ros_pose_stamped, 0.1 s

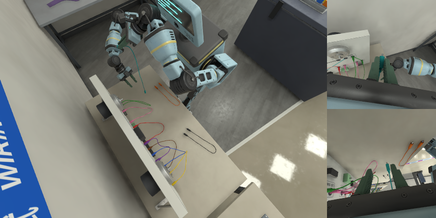R 450 -145 137, -18 64 -74, -96 -27 1, 44. L 459 -81 579, 65 -37 -67, -50 -86 0, 11. Base. Camera 624 494 1133, -22 -30 -93, -80 60 -1
right_pose: {position: {x: 0.4502, y: -0.1449, z: 0.1367}, orientation: {x: -0.742, y: 0.567, z: 0.286, w: 0.214}}
right_gripper: {position: 0.0436}
left_pose: {position: {x: 0.4592, y: -0.0810, z: 0.5794}, orientation: {x: 0.881, y: -0.239, z: 0.395, w: 0.105}}
left_gripper: {position: 0.0112}
base: {forward: 0.0000, left: 0.0000, turn_left: 0.000}

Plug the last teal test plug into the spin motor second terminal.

right_pose: {position: {x: 0.4489, y: -0.1354, z: 0.1301}, orientation: {x: -0.742, y: 0.567, z: 0.286, w: 0.214}}
left_pose: {position: {x: 0.4590, y: -0.0809, z: 0.5795}, orientation: {x: 0.881, y: -0.239, z: 0.395, w: 0.105}}
left_gripper: {position: 0.0000}
base: {forward: -0.0001, left: 0.0000, turn_left: 0.000}
